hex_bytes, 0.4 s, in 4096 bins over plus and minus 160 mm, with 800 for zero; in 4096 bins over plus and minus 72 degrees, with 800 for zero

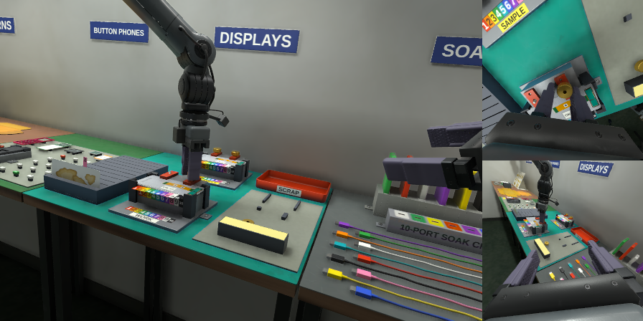R 242 66 390, -45 26 85, 76 -38 52, 94. L -103 235 731, 0 100 0, 50 0 -87, 33. Base. Camera 316, 3 25 97, 99 -10 0

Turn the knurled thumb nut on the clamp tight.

800800800800800800000928875800800800800A72800800800
